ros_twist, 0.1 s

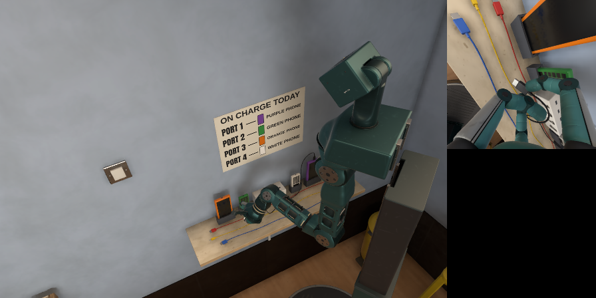R 456 -11 77, 55 -21 -81, 8 -95 30, 26, tips 0 29 105, 14 8 137, -16 9 137. Base. Camera -116 713 1285, 51 -57 -65, -81 -58 -12

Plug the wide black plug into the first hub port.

twist: {linear: {x: -0.018, y: -0.117, z: 0.005}, angular: {x: -0.78, y: -0.18, z: 0.40}}
gripper: {position: 0.011}
thumb: {thumb_x: 0.000, thumb_y: 0.000, thumb_z: 0.000}
index: {index_x: 0.000, index_y: 0.000, index_z: 0.000}
middle: {middle_x: 0.000, middle_y: 0.000, middle_z: 0.000}
cmd_vel: {linear: {x: 0.000, y: 0.000}, angular: {z: 0.00}}
